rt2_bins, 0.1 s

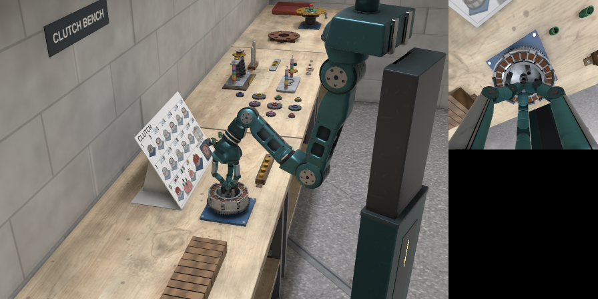R 412 98 963, 0 0 -100, -61 -79 0, 5, tips 0 -9 152, 10 6 152, -10 6 152. Base. Camera -522 1303 1905, 54 -69 -47, -79 -61 -2

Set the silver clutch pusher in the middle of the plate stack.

0 128 128 126 128 128 128 255 128 128 128 128 128 128 128 128 128 128 128 128
